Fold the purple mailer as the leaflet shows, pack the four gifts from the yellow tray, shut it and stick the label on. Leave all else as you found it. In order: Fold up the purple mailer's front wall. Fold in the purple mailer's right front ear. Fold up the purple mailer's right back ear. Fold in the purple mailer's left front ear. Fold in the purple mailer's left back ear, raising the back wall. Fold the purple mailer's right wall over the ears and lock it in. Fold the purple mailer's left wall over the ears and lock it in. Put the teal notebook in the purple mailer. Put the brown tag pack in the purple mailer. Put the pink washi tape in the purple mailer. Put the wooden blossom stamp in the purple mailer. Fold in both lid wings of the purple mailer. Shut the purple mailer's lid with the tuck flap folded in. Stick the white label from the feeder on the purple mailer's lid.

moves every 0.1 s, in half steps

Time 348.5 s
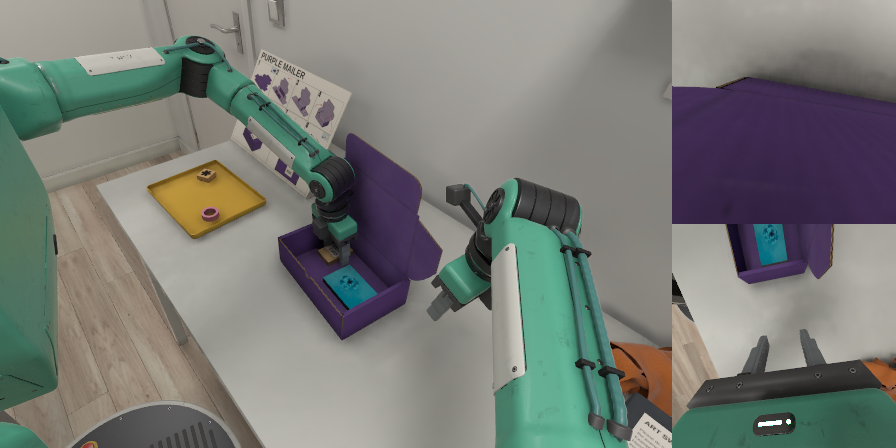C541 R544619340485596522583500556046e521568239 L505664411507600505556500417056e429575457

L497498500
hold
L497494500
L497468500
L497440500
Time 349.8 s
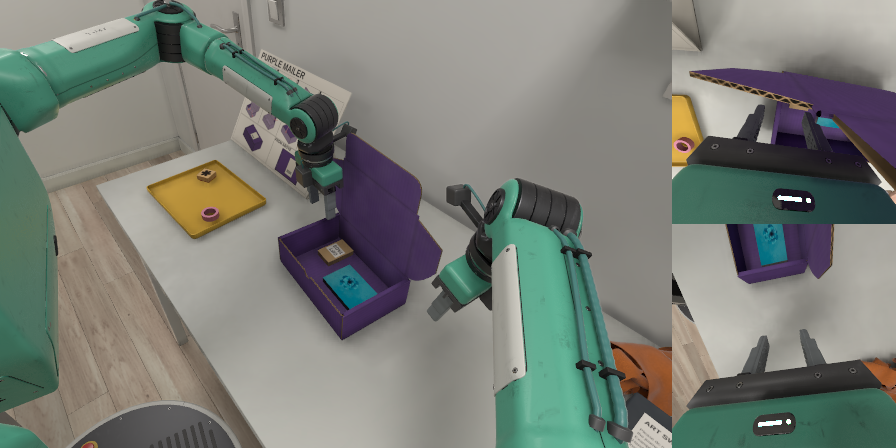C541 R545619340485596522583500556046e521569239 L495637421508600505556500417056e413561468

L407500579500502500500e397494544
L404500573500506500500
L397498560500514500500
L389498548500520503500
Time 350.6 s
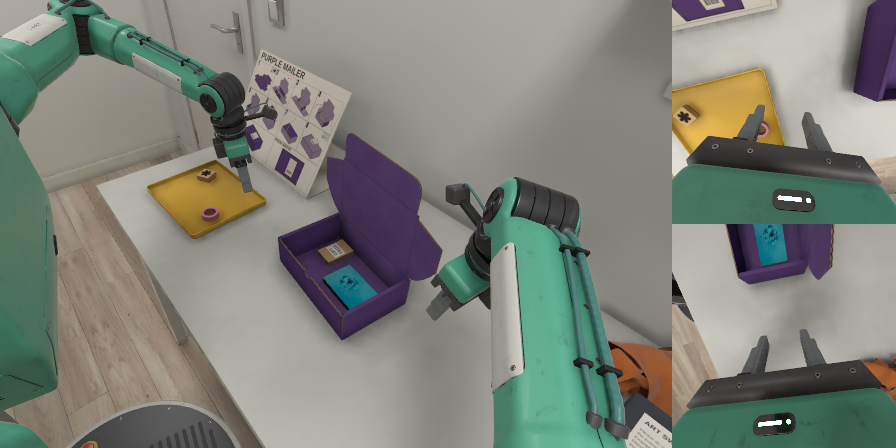C541 R544619341485596522583500556046e521569239 L447637443509600503530500405056e359562479

L389500508499532502500
L401506508500528503500
L430522506502522501500
L457542501500512500500
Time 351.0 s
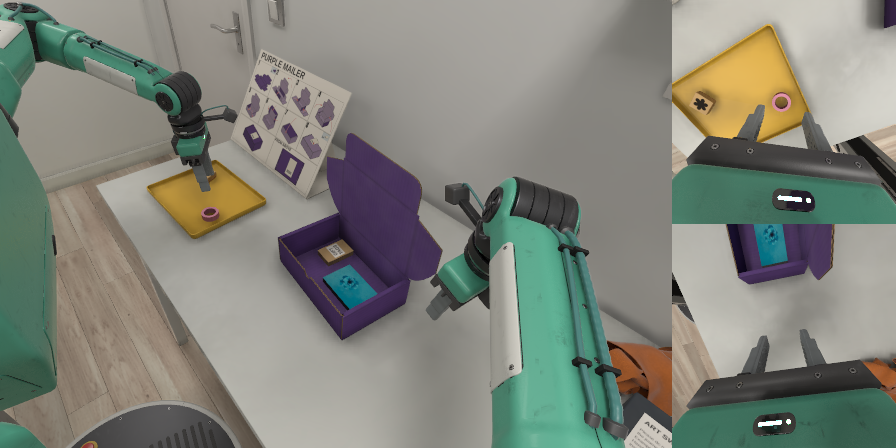C541 R544619340486596522583500556046e521569240 L426639445509600501509500400056e335566474

L482554500
L494554500
L498534499
hold
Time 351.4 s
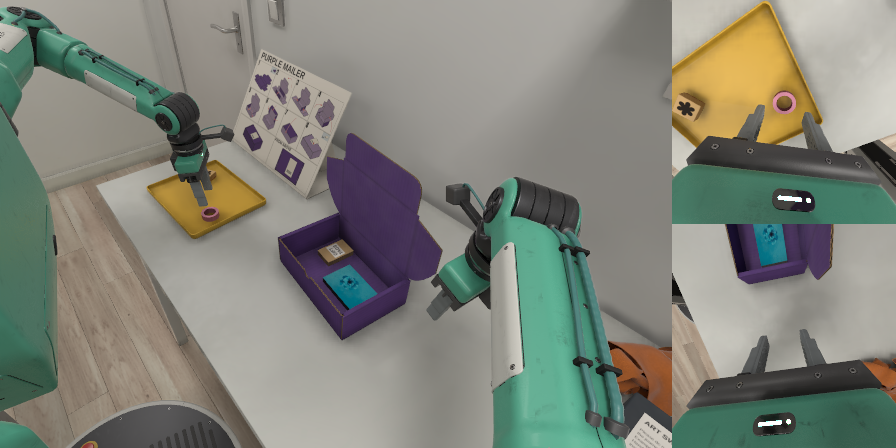C541 R544619341485596522583500556046e521569240 L424650446509600500507500400056e334567474

L498498496500502500500
hold
hold
L500498500
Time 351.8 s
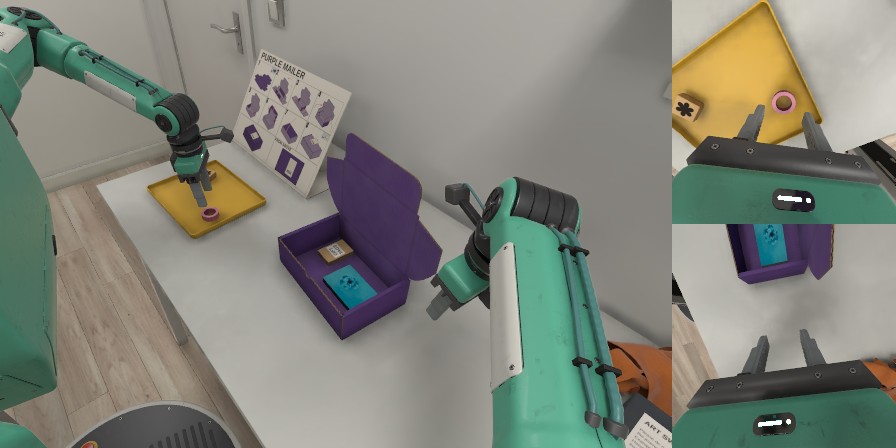C541 R544619341486596522583500556046e521569240 L424650445509600500506500400056e335567474

hold
hold
L500498497
hold
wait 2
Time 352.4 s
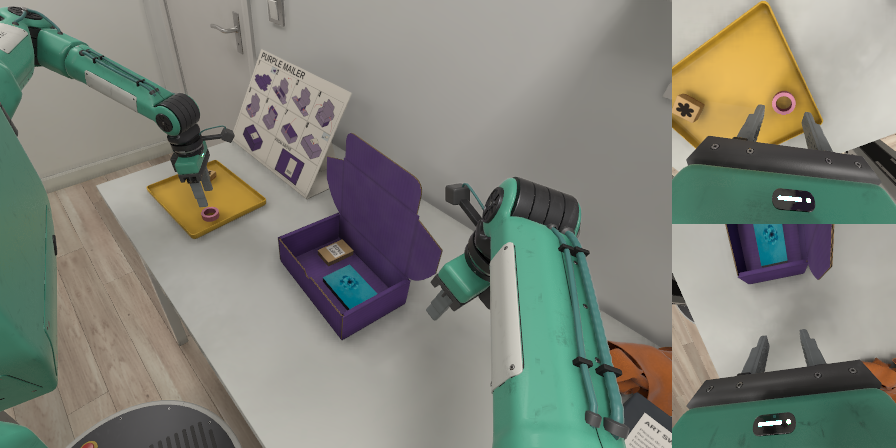C541 R544619341485596522583500556046e521569240 L424650445509600500506500400056e335567474

L500520497
L503542497
L501544498
L498536499
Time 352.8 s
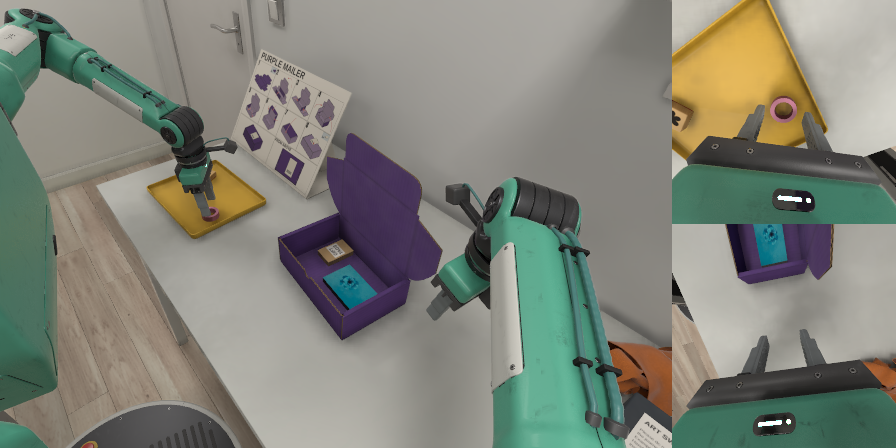C541 R544619341485596522583500556046e521569240 L425658445509600500506500400056e338568475

L498532499
L497530497
L498518499
hold
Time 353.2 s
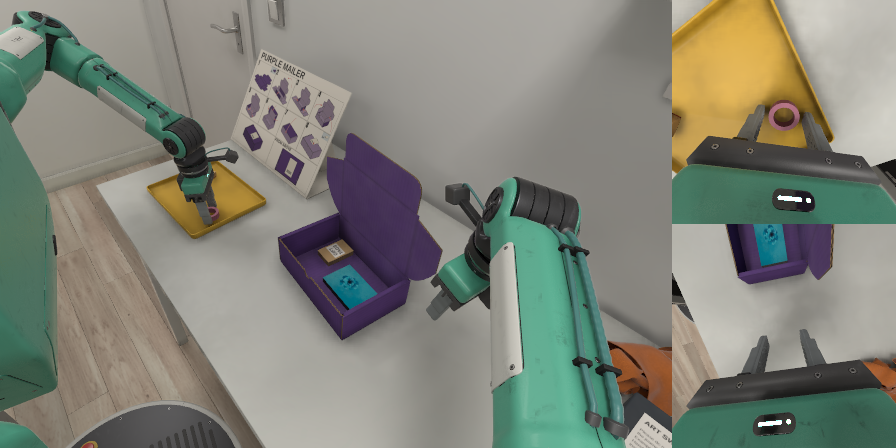C541 R544619341485596522583500556046e521569240 L424664445509600500506500400056e341570476

hold
hold
hold
L500498497500500500497
L500498497500500500496
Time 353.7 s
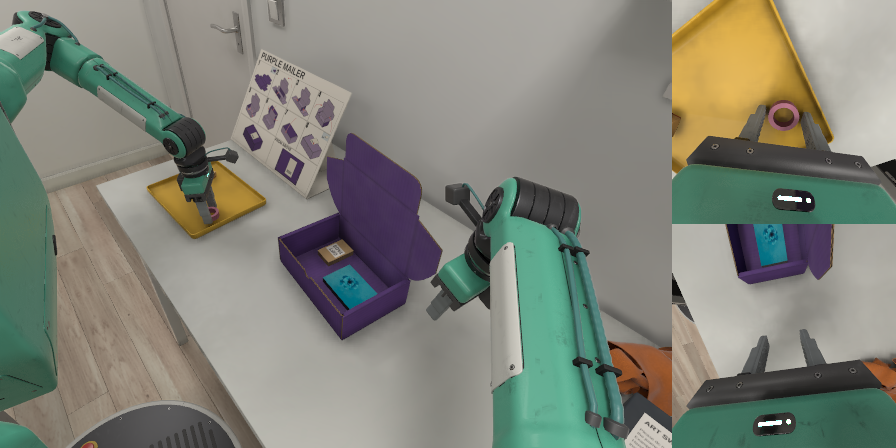C541 R544619341485596522583500556046e521569240 L425664445509600500506500400052e341570476

L498498499500500500497
hold
L498498499500498500497
hold
